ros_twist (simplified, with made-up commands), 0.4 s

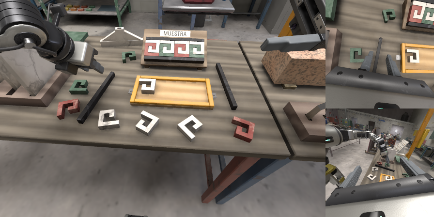R 416 -138 282, -11 99 -7, 91 13 40, 110. L 495 242 100, 57 -9 -82, -15 -99 0, 38. Base. Camera 117 6 380, 64 5 -76, 7 -100 0

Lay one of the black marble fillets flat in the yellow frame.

right_twist: {linear: {x: 0.000, y: 0.000, z: 0.000}, angular: {x: 0.00, y: 0.00, z: 0.00}}
right_gripper: {position: 0.110}
left_twist: {linear: {x: -0.001, y: 0.000, z: -0.018}, angular: {x: 0.00, y: 0.00, z: 0.00}}
left_gripper: {position: 0.038}
cmd_vel: {linear: {x: 0.000, y: 0.000}, angular: {z: 0.000}}
